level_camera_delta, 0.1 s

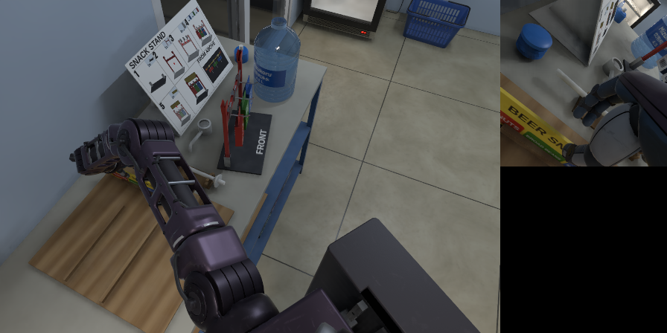R -348 855 583, 0 100 0, 44 0 90, 27, tips 12 20 104, 20 59 105, 5 59 105, -8 34 55, -18 33 50. Base. Camera 962, 0 82 57, 100 0 0

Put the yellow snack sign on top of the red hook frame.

R501510500500500500501t500500500i500500500m500500500r500500500l500500500
